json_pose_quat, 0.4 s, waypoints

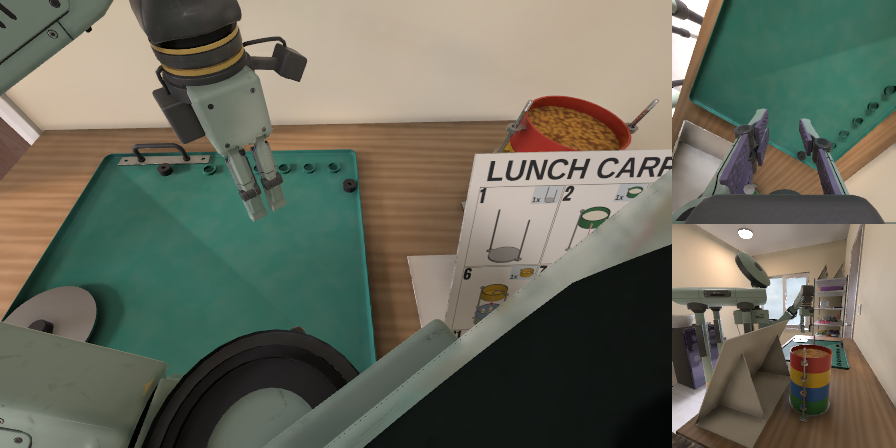R 469 -86 176, -1 -3 -100, 100 4 -1, 40. Base. Head -33 55. Camera 217 -39 438, 48 -31 -82, -54 -84 0
{"arm": {"position": [0.469, -0.086, 0.176], "rotation": [0.007, 0.691, 0.723, -0.014], "gripper": 0.040}, "base": [0.000, 0.000, 0.000], "head": [-0.576, 0.958]}

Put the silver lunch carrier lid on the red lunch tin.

{"arm": {"position": [0.496, 0.060, 0.134], "rotation": [0.003, 0.691, 0.723, -0.003]}}
